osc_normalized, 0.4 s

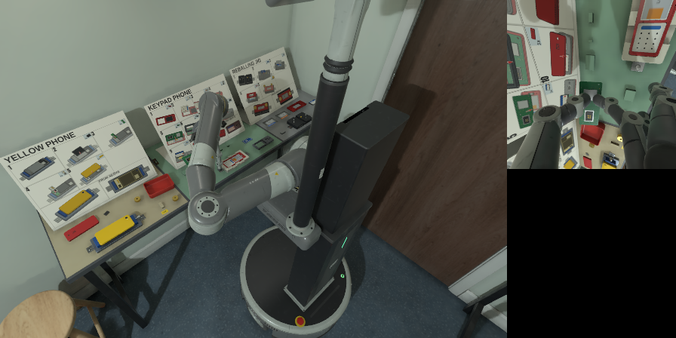R 484 189 92, 33 15 -93, -94 -1 -33, 3, tips 0 -14 176, 30 104 172, 0 12 179, -30 100 174. Base. Camera -309 568 859, 53 -46 -72, -65 -76 0

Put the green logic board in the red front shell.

[-0.202, -0.446, 0.062, -0.082, 0.040, -0.005, 1.00, 0.000, 0.000, 0.000, 0.000, -0.010, 0.005, 0.000, 0.000, 0.000, 0.000, 0.000, 0.000, 0.000, 0.000, 0.000]
